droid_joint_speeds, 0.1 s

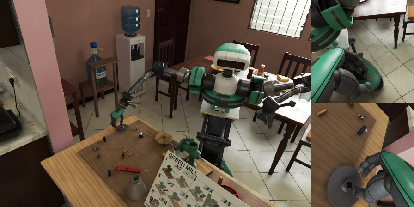R joints 66 104 -87 84 97 -28 5, 372 -682 35, -2 0 -100, 91 -42 -1, 30, tips 15 24 125, 23 70 125, 6 69 126, -10 40 66, -21 39 60. L joints 149 44 -134 100 144 -116 -120, 356 268 296, -3 29 -96, 98 20 3, 26, tips 15 -26 125, 24 -67 125, 6 -67 125, -10 -40 66, -21 -39 59. Torso joints 247. Base. Camera 1529 -36 1026, -81 -26 -52, -33 94 4

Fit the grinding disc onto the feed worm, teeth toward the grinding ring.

[-0.01, 0.08, 0.01, 0.10, -0.02, -0.01, 0.03, 0.56, 0.001, -0.059, 0.010, 0.000, 0.060, 0.000, 0.000, 0.060, 0.010, 0.000, 0.000, 0.000, 0.000, 0.000, 0.000, -0.01, -0.01, 0.00, -0.01, 0.00, 0.00, 0.00, 0.73, 0.000, 0.000, 0.000, 0.000, 0.000, 0.000, 0.000, 0.000, 0.000, 0.000, 0.000, 0.000, 0.000, 0.000, 0.000, 0.000, 0.000, 0.000, 0.00]
